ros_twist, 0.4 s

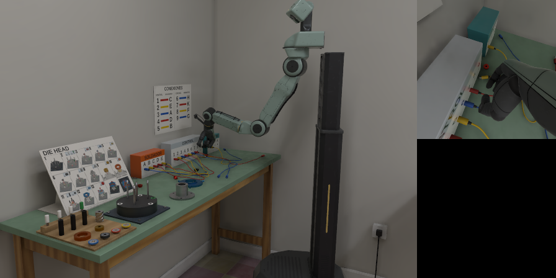R 662 -235 83, 45 15 -88, -38 -86 -34, 9, tips 22 36 129, 23 76 131, 8 52 89, -13 48 80. Base. Camera 202 2208 586, 16 -97 -18, -99 -16 0

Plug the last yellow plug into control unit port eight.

twist: {linear: {x: -0.035, y: -0.077, z: -0.005}, angular: {x: -0.17, y: 0.11, z: 0.42}}
gripper: {position: 0.010}
thumb: {thumb_x: 0.000, thumb_y: 0.000, thumb_z: 0.000}
index: {index_x: 0.000, index_y: 0.003, index_z: 0.000}
middle: {middle_x: 0.000, middle_y: 0.000, middle_z: 0.000}
ring: {ring_x: 0.000, ring_y: 0.000, ring_z: 0.000}
cmd_vel: {linear: {x: 0.000, y: 0.000}, angular: {z: 0.000}}
